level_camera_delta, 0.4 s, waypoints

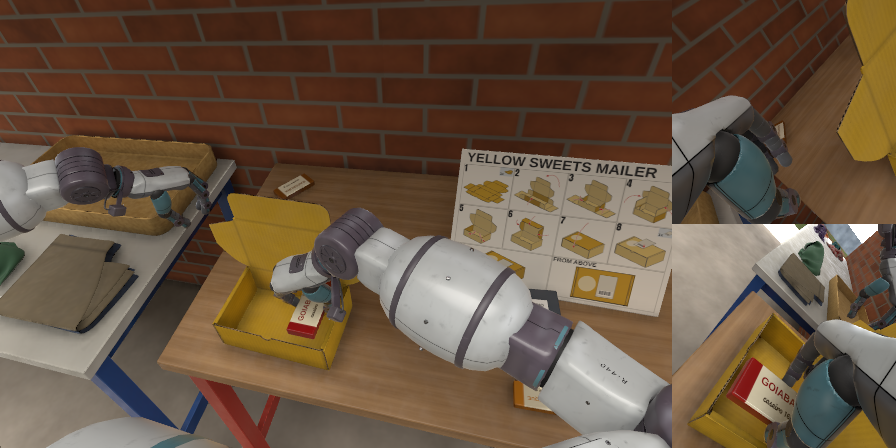R -138 696 505, 7 98 20, -95 1 31, 31, tips 21 21 153, 23 90 154, 9 55 79. L -414 652 746, 12 99 12, -70 17 -69, 30, tips 21 -33 153, 30 -83 155, 6 -83 155. Base. Camera 835, -9 69 71, 99 12 0

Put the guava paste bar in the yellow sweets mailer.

R440553536500500500485t502524495i503480495m500500500 L500500500500500500501t500500500i500501500m500500500 B500500500
